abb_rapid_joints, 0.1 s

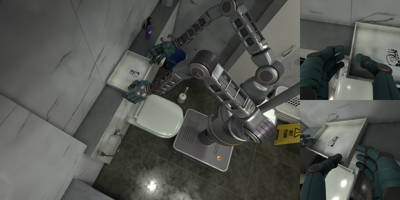R joints 23 56 -6 96 96 40 -44, 845 -251 950, 63 55 -55, 42 -83 -36, 54, tips 0 -45 232, 37 37 235, 0 37 235, -37 37 235. L joints -22 62 -24 106 23 -30 85, 876 136 953, 72 10 -69, 16 -99 3, 45, tips 0 37 232, 37 -35 234, 0 -35 235, -37 -36 234. Torso joints 236. Camera 515 681 2305, 12 -38 -92, -91 -42 5
T_ROB_R: MoveAbsJ [23.0,55.9,-6.4,96.0,95.6,40.1,-43.9], vmax, fine, tool0;
T_ROB_R: g_MoveTo 54.1;
T_ROB_R: Set_thumb [0.0,-45.4,232.4];
T_ROB_R: Set_index [36.8,37.1,234.6];
T_ROB_R: Set_middle [0.0,37.1,234.5];
T_ROB_R: Set_ring [-36.8,36.9,234.9];
T_ROB_L: MoveAbsJ [-22.0,62.3,-24.4,106.0,22.7,-29.7,85.5], vmax, fine, tool0;
T_ROB_L: g_MoveTo 44.5;
T_ROB_L: Set_thumb [0.0,37.5,231.7];
T_ROB_L: Set_index [36.8,-35.3,234.4];
T_ROB_L: Set_middle [0.0,-35.4,234.6];
T_ROB_L: Set_ring [-36.8,-35.6,234.5];
Set_torso [235.9];

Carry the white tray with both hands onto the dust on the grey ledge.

T_ROB_R: MoveAbsJ [23.6,52.3,-7.1,99.0,93.9,40.9,-42.9], vmax, fine, tool0;
T_ROB_R: g_MoveTo 91.1;
T_ROB_R: Set_thumb [0.0,-67.0,231.3];
T_ROB_R: Set_index [36.9,55.2,234.6];
T_ROB_R: Set_middle [0.0,55.1,234.5];
T_ROB_R: Set_ring [-36.9,55.0,234.9];
T_ROB_L: MoveAbsJ [-23.5,59.1,-24.7,109.8,22.9,-30.1,84.9], vmax, fine, tool0;
T_ROB_L: g_MoveTo 59.9;
T_ROB_L: Set_thumb [0.0,45.5,231.6];
T_ROB_L: Set_index [36.9,-42.8,234.4];
T_ROB_L: Set_middle [0.0,-42.8,234.6];
T_ROB_L: Set_ring [-36.9,-43.2,234.4];
